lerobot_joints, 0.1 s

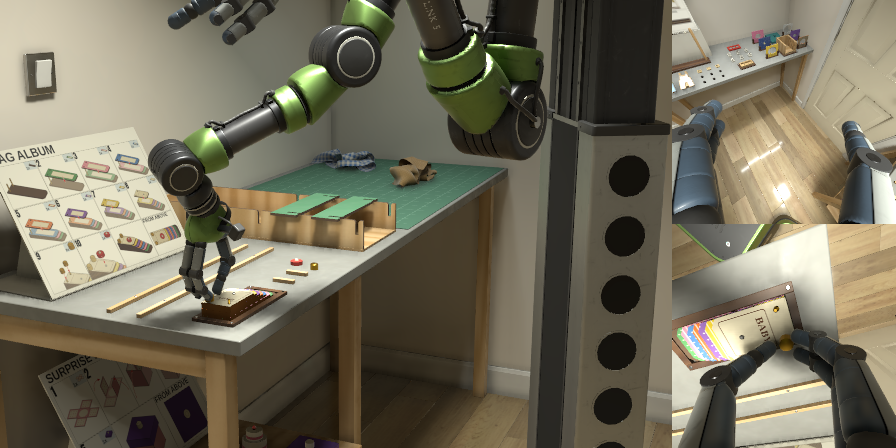R joints -17 27 40 -20 -101 -29, 517 -124 55, 1 0 -100, 66 75 1, 17, tips 0 -17 145, 12 16 146, -12 17 147. L joints 43 3 142 57 -98 82, 489 419 523, 76 31 -57, 38 -92 1, 126, tips 0 75 145, 12 -74 147, -12 -74 147. Torso joints 824. Base. Camera 447 1435 547, -9 -97 -24, -100 10 0
{"right_j1.pos": -17.2, "right_j2.pos": 26.9, "right_j3.pos": 39.8, "right_j4.pos": -19.8, "right_j5.pos": -101.3, "right_j6.pos": -28.9, "right_grip.pos": 13, "right_thumb_x.pos": 0.0, "right_thumb_y.pos": -17.5, "right_thumb_z.pos": 145.3, "right_index_x.pos": 11.5, "right_index_y.pos": 16.0, "right_index_z.pos": 146.4, "right_middle_x.pos": -11.5, "right_middle_y.pos": 16.9, "right_middle_z.pos": 146.9, "left_j1.pos": 42.9, "left_j2.pos": 2.6, "left_j3.pos": 141.8, "left_j4.pos": 56.7, "left_j5.pos": -97.6, "left_j6.pos": 81.9, "left_grip.pos": 100, "left_thumb_x.pos": 0.0, "left_thumb_y.pos": 75.2, "left_thumb_z.pos": 145.4, "left_index_x.pos": 11.5, "left_index_y.pos": -74.1, "left_index_z.pos": 146.5, "left_middle_x.pos": -11.5, "left_middle_y.pos": -74.1, "left_middle_z.pos": 146.5, "t1.pos": 823.7, "forward.pos": 0.0, "left.pos": 0.0, "turn_left.pos": 0.0}

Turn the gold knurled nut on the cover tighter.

{"right_j1.pos": -17.7, "right_j2.pos": 26.8, "right_j3.pos": 39.4, "right_j4.pos": -21.8, "right_j5.pos": -99.5, "right_j6.pos": -31.8, "right_grip.pos": 13, "right_thumb_x.pos": 0.0, "right_thumb_y.pos": -17.6, "right_thumb_z.pos": 145.2, "right_index_x.pos": 11.5, "right_index_y.pos": 15.4, "right_index_z.pos": 146.3, "right_middle_x.pos": -11.5, "right_middle_y.pos": 16.6, "right_middle_z.pos": 146.9, "left_j1.pos": 42.9, "left_j2.pos": 2.6, "left_j3.pos": 141.8, "left_j4.pos": 56.7, "left_j5.pos": -97.6, "left_j6.pos": 81.9, "left_grip.pos": 100, "left_thumb_x.pos": 0.0, "left_thumb_y.pos": 75.2, "left_thumb_z.pos": 145.4, "left_index_x.pos": 11.5, "left_index_y.pos": -74.1, "left_index_z.pos": 146.5, "left_middle_x.pos": -11.5, "left_middle_y.pos": -74.1, "left_middle_z.pos": 146.5, "t1.pos": 823.8, "forward.pos": -0.1, "left.pos": -0.1, "turn_left.pos": 0.0}
